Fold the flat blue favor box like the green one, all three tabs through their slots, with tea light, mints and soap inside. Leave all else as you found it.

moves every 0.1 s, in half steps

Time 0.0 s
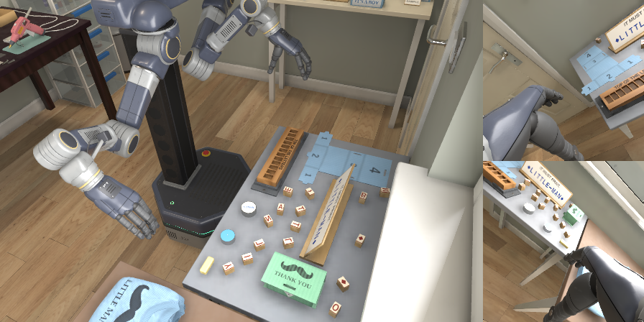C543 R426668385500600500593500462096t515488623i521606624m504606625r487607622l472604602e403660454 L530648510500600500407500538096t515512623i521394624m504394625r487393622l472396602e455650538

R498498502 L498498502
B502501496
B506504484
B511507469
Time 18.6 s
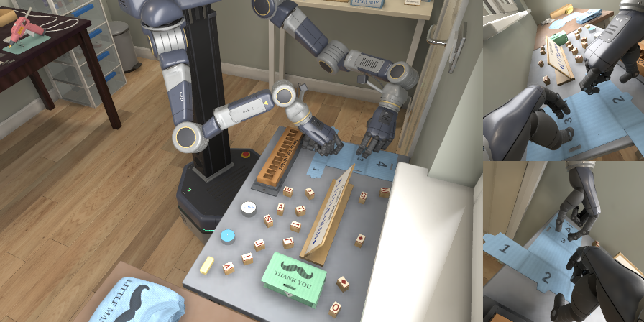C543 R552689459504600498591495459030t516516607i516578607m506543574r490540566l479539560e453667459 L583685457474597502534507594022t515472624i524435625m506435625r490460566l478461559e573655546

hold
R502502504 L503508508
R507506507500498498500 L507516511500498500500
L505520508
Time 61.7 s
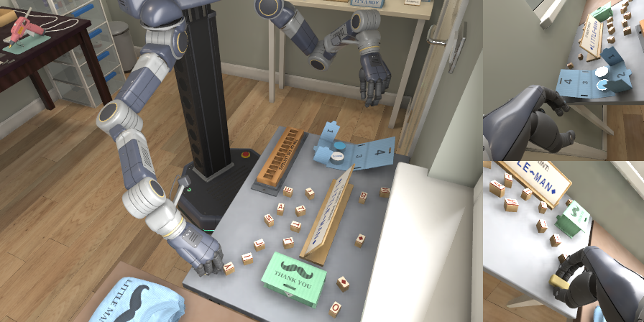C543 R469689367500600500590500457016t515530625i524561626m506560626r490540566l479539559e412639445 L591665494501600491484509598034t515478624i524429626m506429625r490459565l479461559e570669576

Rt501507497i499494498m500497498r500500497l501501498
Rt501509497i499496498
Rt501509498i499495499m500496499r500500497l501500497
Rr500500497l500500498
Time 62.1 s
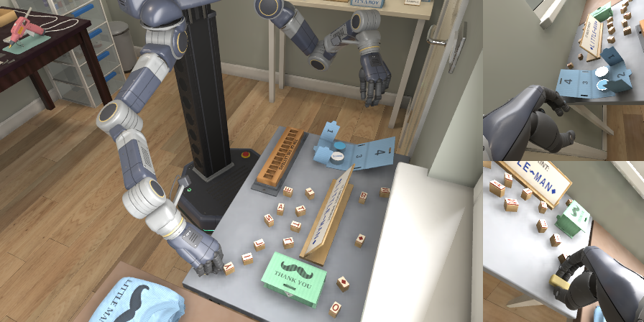C543 R469689367500600500590500457014t515531624i524560625m507560625r490540563l479540557e412639445 L591665494501600491484509598034t515478624i524429626m506429625r490459565l479461559e570669576

Rr500500497l500500498
Rr500500497l500500498
hold
Rr500501497l500501498
hold
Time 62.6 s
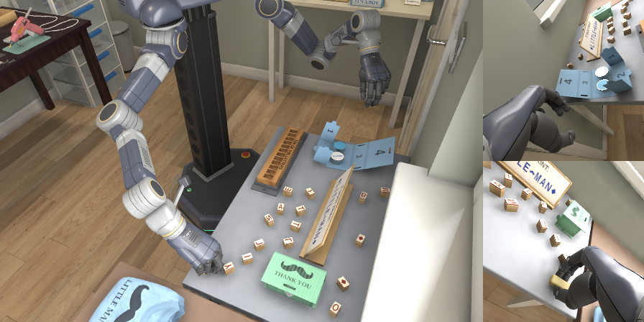C543 R469689367500600500590500457014t515531624i524560626m507560626r490540559l479540554e412639445 L591665494501600491484509598034t515478624i524429626m506429625r490459565l479461559e570669576

Rl500501498
R500498504r499501498l500501498
hold
hold
Rr500502499
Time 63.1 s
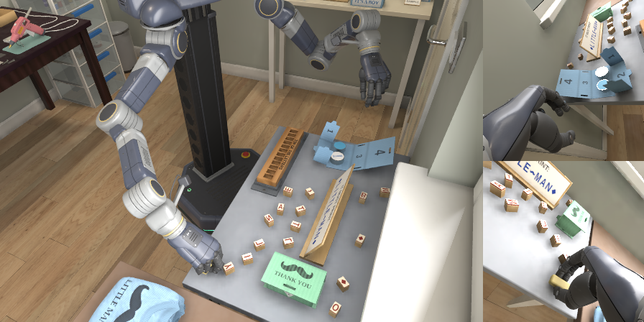C543 R470689367500600500590500457014t515531624i524560626m507560626r490542556l478541551e412639445 L591665494501600491484509598034t515478624i524429626m506429625r490459565l479461559e570669576

hold
R500484502e498486496
R502460504
R507434509
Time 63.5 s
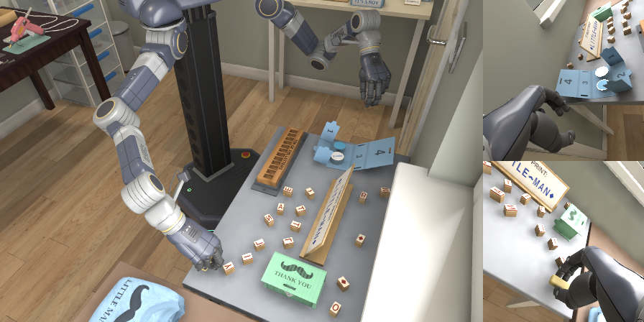C543 R470684367500600500590500457014t515531624i524560626m507560626r490543556l478541551e411636444 L591665493501600491484509598034t515478624i524429626m506429625r490459565l479461559e570669576

R516414518
R533412533
R557424550e490466497
R575446567e494478499
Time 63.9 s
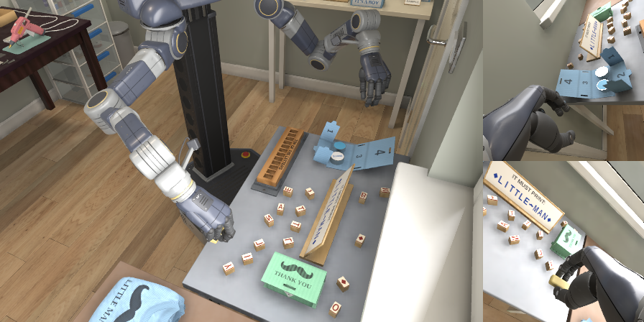C543 R480666376500600500590500457014t515531624i524560626m507560626r490543556l478541551e408629444 L591664494501600491484509598034t515478624i524429626m506429625r490459565l479461559e570669576

R586474578500498500500e502492498
R593494581500496500500e514502495
R593498583e523500490
R593498583500498500500e529496487
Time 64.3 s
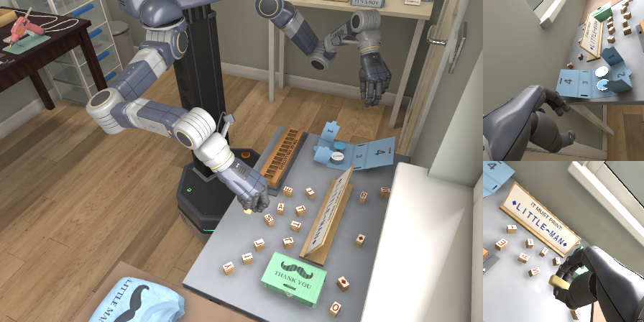C543 R500665394499600500591500459014t515531624i524560626m507560626r490543556l478541551e410628443 L592665494501600491484509598034t515478624i524429626m506429625r490459565l479461559e570669576

R593498583500496498500e537494484
R593498583e548492481
R593498581500498500500e556490480
R593500581500498500500e564492481
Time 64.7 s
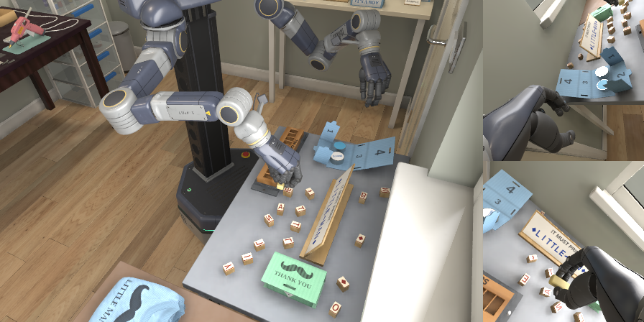C543 R521664412500600500592500461014t515531624i524560626m507560626r490543556l478541551e419626439 L591665494501600491484509598034t515478624i524429626m506429625r490459565l479461559e570669576

R593498581500496498500e571488483
R593498583
R591498583500498500500
R591498581500498500500e592490497
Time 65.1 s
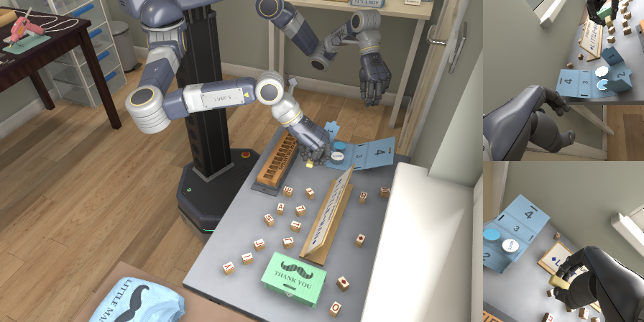C543 R541664430500600500593500463014t515531624i524560626m507560626r490543556l478541551e436624436 L592665494501600491484509598034t515478624i524429626m506429625r490459565l479461559e570669576

R593498581e593488503
R593498581500498498500e598490510
R591500581500496500500e598494518
R586506578500496500500e599496526
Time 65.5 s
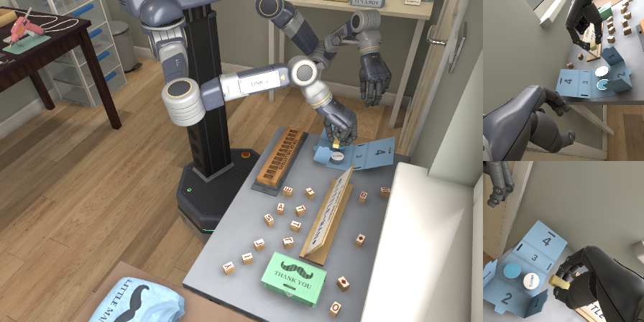C543 R562665448499600500594501465014t515531624i524560626m507560626r490543556l478541551e458621439 L592665494501600491484509598034t515478624i524429626m506429625r490459565l479461559e570669576

R582520572e590500531
R562542556500498498500
R531566531
R509576511
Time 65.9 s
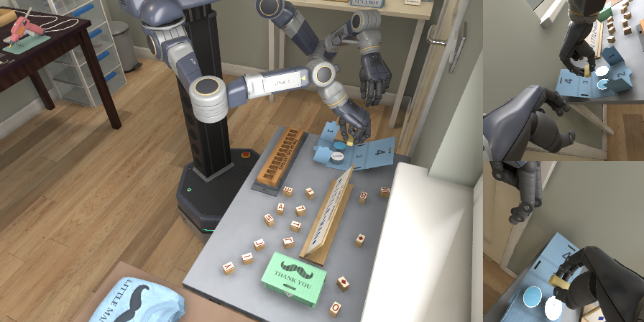C543 R573676459499600500594501466014t515531624i524560626m507560626r490543556l478541551e473625445 L592665494501600491484509598034t515478624i524429626m506429625r490459565l479461559e570669576

R500574502
R498560500e501528506
R496540500
R496522500
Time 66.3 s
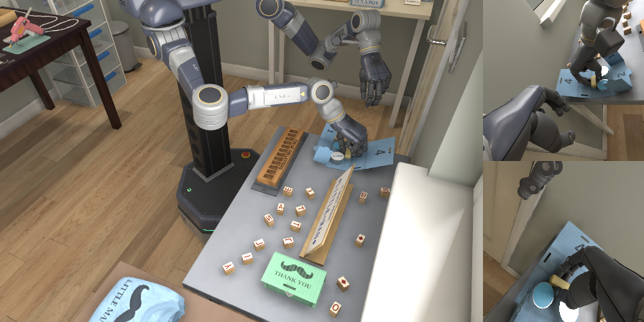C543 R574688459500600500594500466014t515531624i524560626m507560626r490543556l478541551e473631446 L592665494501600491484509598034t515478624i524429626m506429625r490459565l479461559e570669576

hold
Rt500504499i500498499m500498499
Rt500501500i500501500m500501500
Rt500499500i500502500m500502500
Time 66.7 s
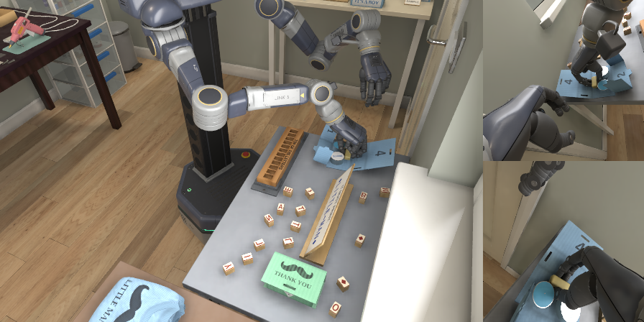C543 R573689459500600500594500466015t515530625i524560626m507561626r490543556l478541551e472632446 L592665494501600491484509598034t515478624i524429626m506429625r490459565l479461559e570669576

Rt500497500i500503500m500503500
Ri500503500m500503500
Ri500503500m500502500
Rt501500500
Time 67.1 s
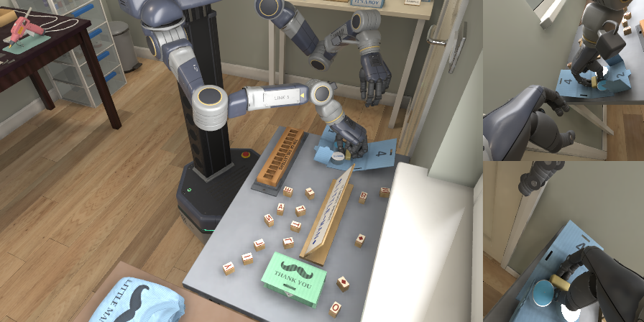C543 R573689459500600500594500466021t515527625i524563625m507564626r490543556l478541551e472632446 L592665494501600491484509598034t515478624i524429626m506429625r490459565l479461559e570669576

Rt500501500
Rt500501500i500502501
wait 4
R498500498
hold
hold
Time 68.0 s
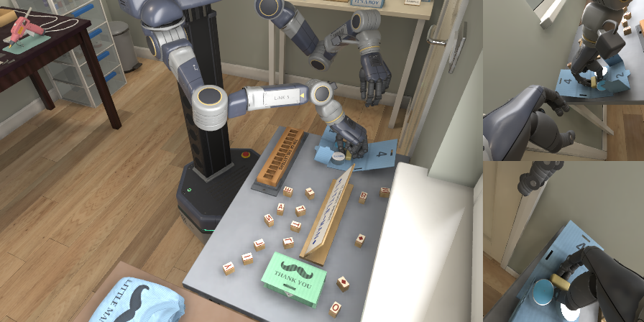C543 R573688458500600500594500466021t515528625i524564626m507564626r490543556l478541551e472632446 L592665494501600491484509598034t515478624i524429626m506429625r490459565l479461559e570669576

hold
Lt504498501i500496500m500499501
Ri500502500 Lt529484498i501477499m500486503r500501507l500500502
Lt548464485i502455492m500461502r498493532l500501514
Lt546447468i502440476m499442492r493453553l492479540
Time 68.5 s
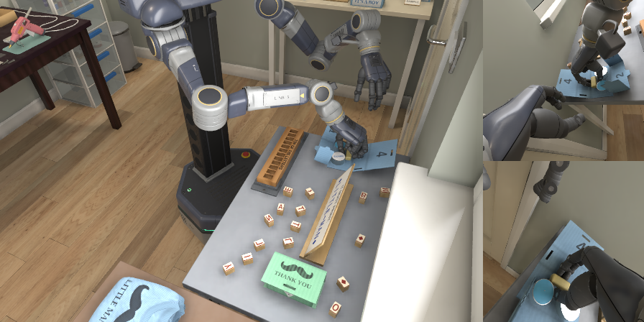C543 R573688458500600500594500466021t515528625i524564626m507564626r490543556l478541551e472632446 L592665494501600491484509598042t556454617i526393622m507401629r490458589l479462569e570669576

Lt518440457i501454474m498441479r491409532l481436536
R498500500 Lt493452463m498464481r492407497l480420509
Ri500501500 Lt486472478i500491491r500448482l487444488
Lt492492494i499500501m499498498l497481488
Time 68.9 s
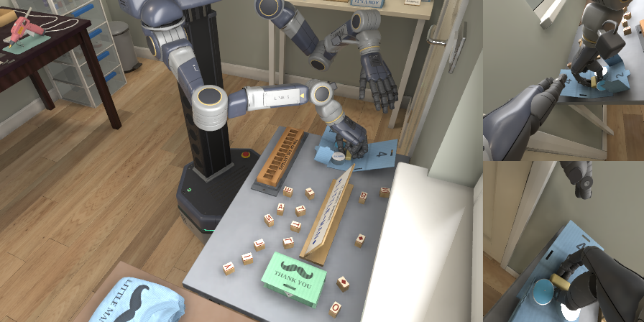C543 R573689458500600500594500466021t515528625i523564626m507564626r490543556l478541551e472632446 L592665494501600491484509598028t561399575i526358599m505354609r481362605l459385593e570669576

Lt498507506i494522519m499522513r502505504l499498498
Lt495522513i491555530m499569514r502544517l503521512
Lt484535512i492580522m501594480r505587498l511557509
Lt471542502i496564508m503572453r507585460l518573477
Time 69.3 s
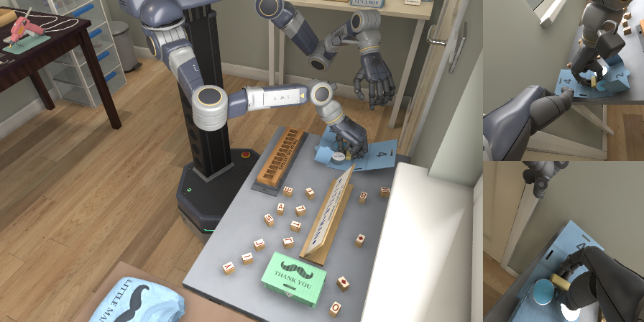C543 R573689458500600500594500466021t515528625i523564626m507564626r490543556l478541551e472632446 L592665494501600491484509598000t547425588i516425629m505442608r486433614l466427603e570669576

Ri501500501 Lt472536494i501542496m502531456r506548451l514552459
Li501517496r502512469l510518466
Lt492510497m500501494
Ri500501500 Lt494502497i500501500m500500497r500500494l501500495
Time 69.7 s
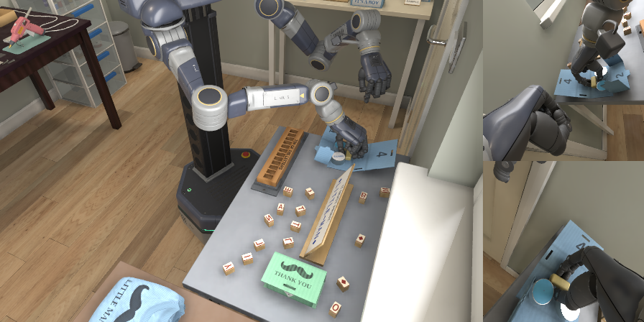C543 R573688458500600500594500466021t515528625i524563626m507564626r490543556l478541551e472632446 L592665494501600491484509598000t525456583i517452624m506457576r490460570l478462563e570669576

Lt496500498l500500496
R498498502 Lt497500498
R498478502
R496450502t500499500i500503500m500502500 Lt500500499
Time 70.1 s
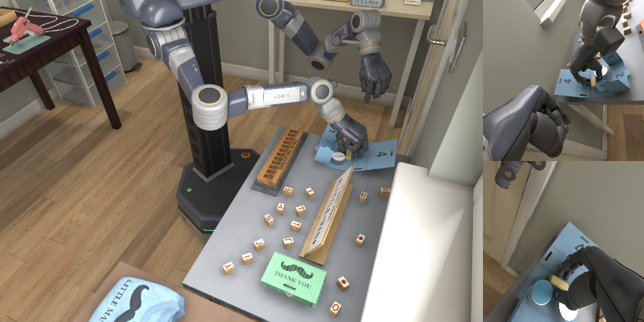C543 R573685459500600500594500466021t515528625i524564626m507564626r490543556l478541551e472631446 L592665494501600491484509598000t521456581i517452625m506456574r490460566l478462559e570669576

R482434506497500492500t500496500i500506500m500505500r500498504l500500503e480472484 L488500483500508504500
R461432512494500482500l500499503e453478475 L474502458501518510500
R436452519489500471500r500498507l501498506 L461504432502528516500
R414476527484500461500i500500499r500500504 L451508415500536520500
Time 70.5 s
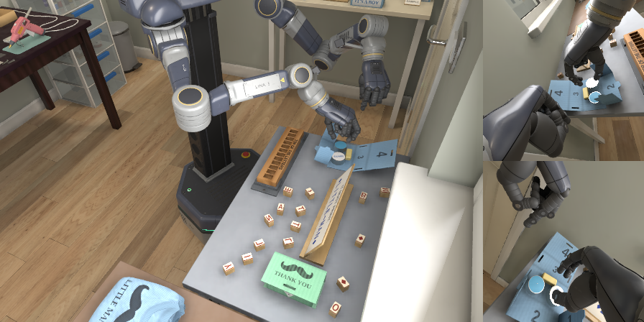C543 R564673461517598493592482466030t515525625i524570626m507569626r490541562l478540556e462628441 L586666482490599493500507600000t521455581i517452625m506456574r490460566l478462559e573666571

R409498531484500457500r500500504l500500503 L448514409500538520500
R415510531486500457500l500500502 L453520410500536520500
R436526527488498465500r500500502e403592534 L462534423500526518500
R464542520492498477500e432576539 L472552441499514512500
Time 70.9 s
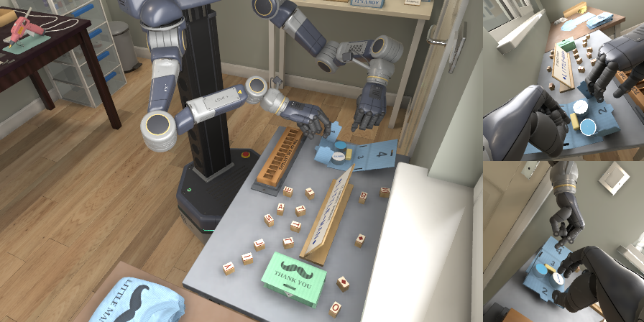C543 R549676466544588484583453470030t515525625i524569625m507569626r490541565l478539559e437647443 L576672464475597497522508597000t521455581i517452625m506456574r490460566l478462559e574660556

R485534512495500488500r500499501l501500501e464546526 L482556458501506508500
R494514505r500499501e489516509 L487550469501504506500
L492530483498502504500
L495510494
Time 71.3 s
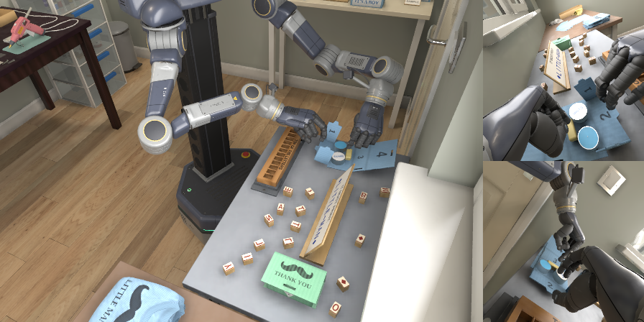C543 R548680467547587483581450470030t515525625i524569625m507569626r490540566l479539560e432653447 L573681458471596499524509597000t521455581i517452625m506456574r490460566l478462559e571660551

hold
hold
L504512504500502500500
R500502502 L506524503500504500500
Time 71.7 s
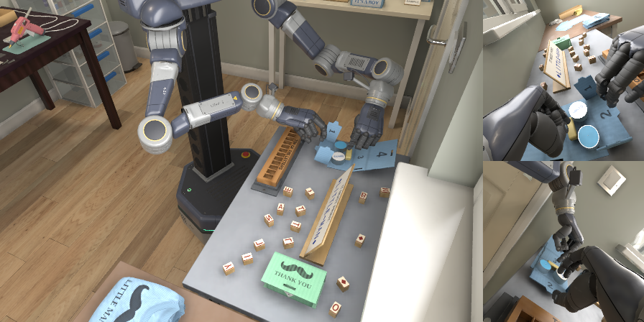C543 R548680467547587483581450470030t515525625i524569625m507569626r490540566l479539560e432653447 L574683458471596499525509596000t521455581i517452625m506456574r490460566l478462559e571661551

R506516501500502500500 L504524502
R512532499500504500500 L502520502
R512534499 L500518502
R510526499500502500500 L498516502
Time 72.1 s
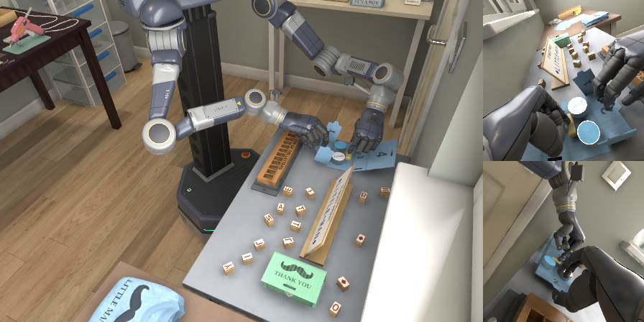C543 R550686467546587482581450469030t515525625i524569625m507569626r490540566l479539560e434657449 L574686458471596498526510596000t521455581i517453624m506456574r490460566l478462559e570662551

R512514497
R518502494 L498516504
R517494492
R515488492t500504500i500497500m500495500 L498516504504502500500
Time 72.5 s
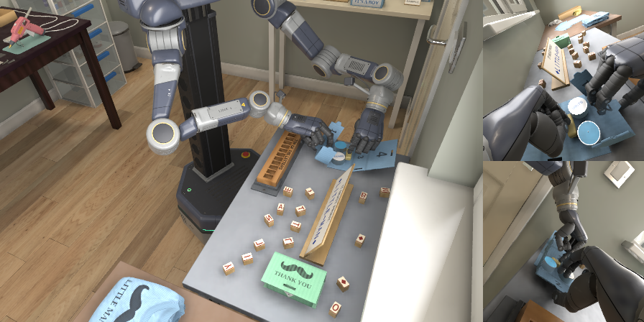C543 R553686465546587482581450468030t515524625i524569625m507569626r490540566l479539560e436658449 L574686458471596498526510596000t521455581i517454624m506456574r490460566l478462559e570662551

R514484495500500498500t500505500i500496501m500494500 L498516504
R512486495500500496500t500501500m500494500
R508492497t500498500i500495500m500496500 Li500497501
R504496500498500498500t500505499i499498499m499498499
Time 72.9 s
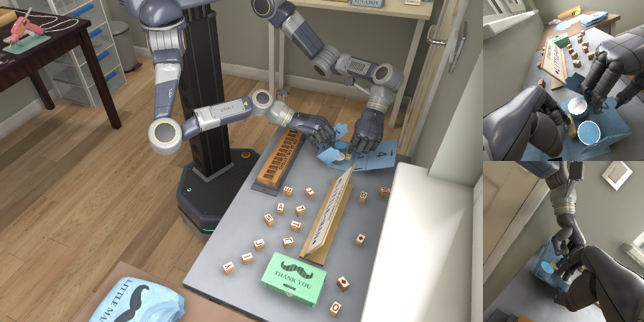C543 R555684464548586481580449468023t515525625i524564626m507562626r490540566l479539560e438657449 L574686458471596498526510596000t521455581i518454624m506456574r490460566l478462559e570661551

Rt501515496i499495498m499496497r500500498l500500498
R500500500500500500500t502522493i499493497m499493496r500500497l500500497
Rt503526490i499489496m500490495r500500497
Rt503523490i499490496m500490496r500500497l501500497 Li499496501
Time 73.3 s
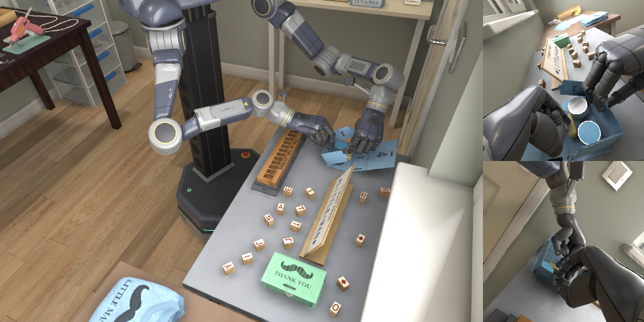C543 R555684464548586481580449469000t516543620i523556622m506556622r490540563l479539557e438657449 L574686457471596498526510596000t521455581i518454624m506456574r490460566l478462559e570661551

Rt502519492i499492497m500491496r500500497
Ri498491497m499490496r500500497l501501498
Rt502519491i498490497m499489495r500500497l500500498 Li498494502
Rt502520490i498489496m499488495l500500498 Li498494502
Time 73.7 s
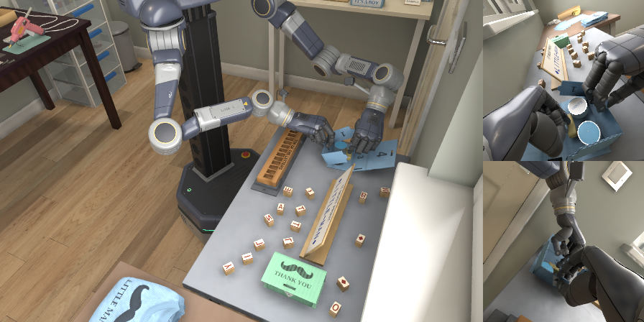C543 R555684464548586481580448469000t516543621i522555623m506555623r490540559l479540554e438657449 L574686458471596498526510596000t521455581i517453624m506456574r490460566l478462559e570661551

Rt503521490m499487495r500501498l500500498
Rt503522489i499489496l500501498 Li499496501
hold
Rt503523489i498488496m499486493r499501499l500501499 Li499495501
Li498493502
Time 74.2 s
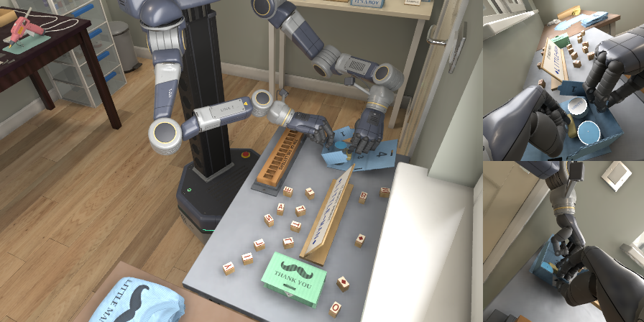C543 R555684464548586481580448469000t516543621i523554624m506554624r490541558l479541552e438657449 L574686458471596498526510596000t521455581i517453624m506456574r490460566l478462559e570661551

R502502502
R502502502t503525488m498487493r500501499l500501499 Li499498501
Li498495501
Li500501500
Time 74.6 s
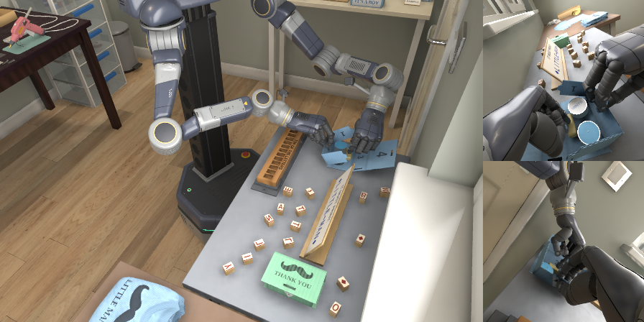C543 R555684464548586481580448469000t516543622i522554624m504554624r490542556l478542551e438657449 L574686458471596498526510596000t521455581i517452624m506456574r490460566l478462559e570661551

Li500501499
R506502497503500506500e515480488 L498518504i499498501
R513500493506500516500e534456474 Li499500500
R519500490508502523500e549446471 L499520506
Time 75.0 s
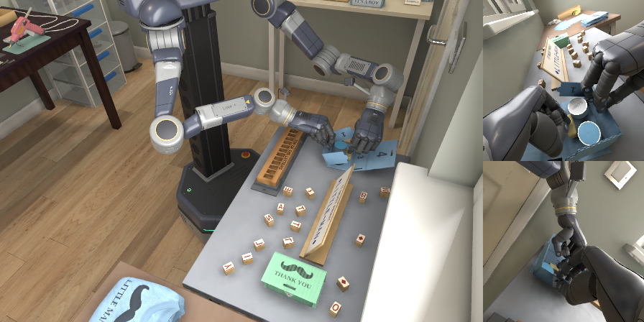C543 R556683464544588483582453468000t515543622i522554624m503553624r490542556l478542551e442652446 L574686457471596498526510596000t521455581i517453624m506456574r490460566l478462559e570661550

R521504490511502527500e553442472 Li500502499
R521508490511502529500 Li500503499
R519512490511502529500
R513514493508502521500 Li501504498
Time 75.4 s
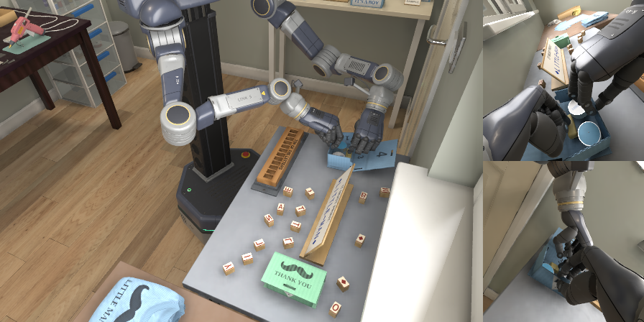C543 R560682463526596490590472465000t515543622i522554624m503554624r490542556l478542551e453640441 L574686457471596498526510596000t521455581i518454623m506456574r490460566l478462559e570661550

R506514495 Li501506497
Li501505498
R500516498500500504500 Li500501500
Rt504523488m502486492r500501500
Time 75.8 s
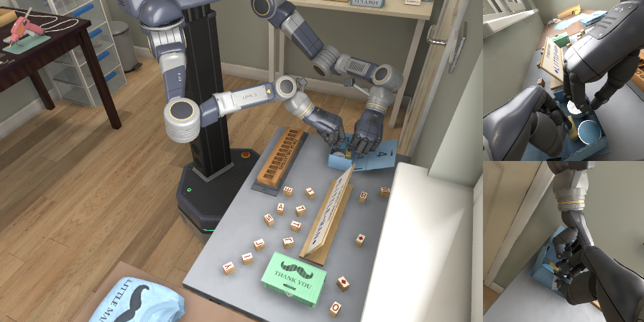C543 R561682463522597491591476465000t515543622i522554624m503554624r490542556l478542551e455638441 L574687458471596498526509596000t521456581i519463620m506456574r490460566l478462559e570662550

hold
hold
R498516504 Li500499501
R496514504 L502500504i499498501
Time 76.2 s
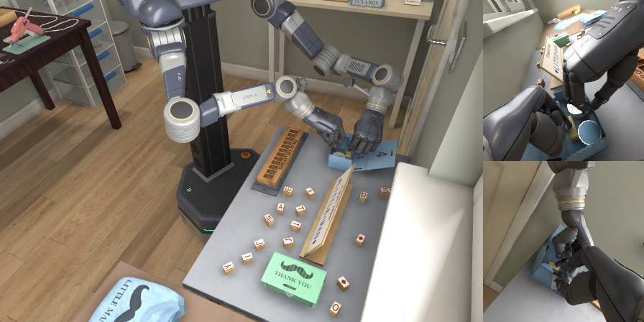C543 R560682462522597491591477465000t517544621i523554624m509554624r490543556l478542551e455638441 L574687457471596499526509596000t521456580i519463619m506456574r490460566l478462559e570662550

L504478502
R498514502503500508500 L512460501490500501500i500498501
R498514502508500515500 L520458502474504503500i499494503
R500514502508502521500 L529472505466508505500i499493504
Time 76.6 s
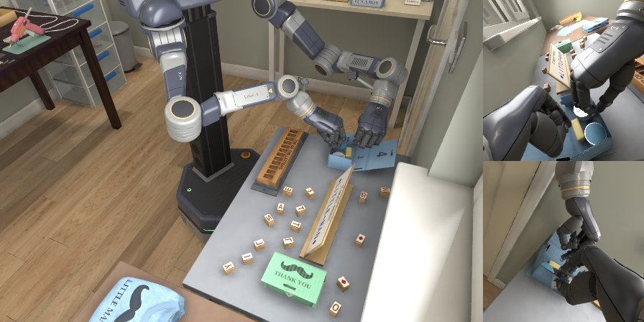C543 R560682462517598493592482464000t517544621i523554624m509554624r490543556l478542551e456636441 L577681457470595491527517595000t521456581i519459622m506456574r490460566l478462559e571661551

R502514502508502523500e532472501 L531482505464508506500i499494503
R500514502508500519500 L521490504472504505500
L508496503
L500500500498500500500
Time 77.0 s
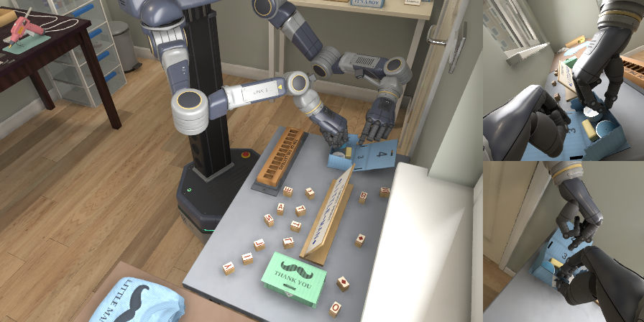C543 R561682462506600498593494464000t517543622i523554624m509554624r490543556l478542551e461631441 L582678458467591474530536588000t521456581i518453624m506456574r490460566l478462559e570664554

hold
hold
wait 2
L498500500500502500500
hold
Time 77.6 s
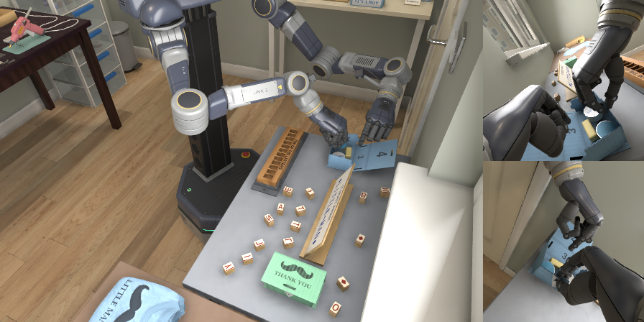C543 R561682462506600498593494464000t517543622i523554624m509554624r490543556l478542551e461631441 L581678457467591475531536588000t521456581i518453624m506456574r490460566l478462559e570664554

hold
Rt503523488m496485491
hold
L498500498
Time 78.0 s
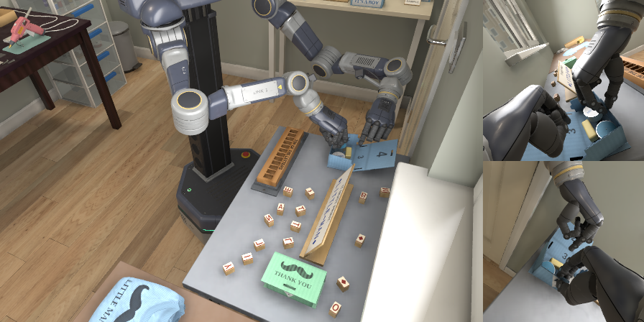C543 R561682462506600498593494464000t516543622i522554624m507554623r490543556l478542551e461631441 L581678457467591475531536588000t521456581i518453624m506456574r490460566l478462559e570664554

L493504487
L487508471
L481506452500502500500
L474500438e500472458
